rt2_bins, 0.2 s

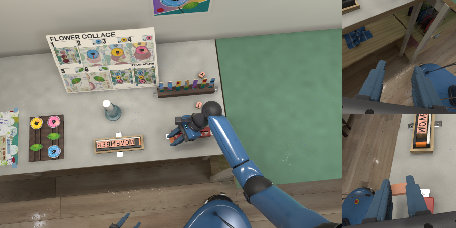R 555 -254 109, 26 67 -69, 87 -47 -13, 25. L 476 89 114, 1 -73 -68, -100 -2 0, 44. Base. Camera 428 -84 1383, 15 -19 -97, -77 -63 0

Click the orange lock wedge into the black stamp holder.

0 162 154 128 126 121 107 218 128 128 128 128 128 128 136 128 128 128
